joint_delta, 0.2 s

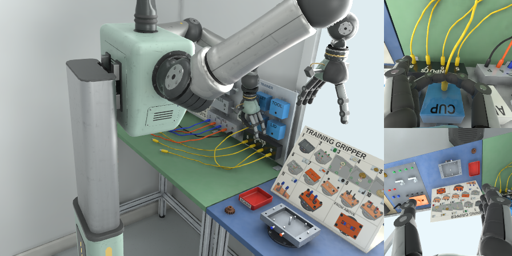R joints 151 43 -136 108 -80 39 50, 477 -313 1337, 0 0 -100, 0 100 0, 126, tips 0 -75 145, 23 74 147, 0 74 147, -23 74 147. L joints 95 25 -117 76 -63 3 59, 641 196 1026, 14 2 -99, -11 99 1, 0, tips 0 4 130, 23 -77 146, 0 -11 130, -23 -77 146. Torso joints 912. Base. Camera -353 -964 1707, 47 78 -42, 87 -49 6

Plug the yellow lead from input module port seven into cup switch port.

R497497499496501500498500i500500500m500500500 L499493500481505502494500t500484487i500501500m500524482r500501500
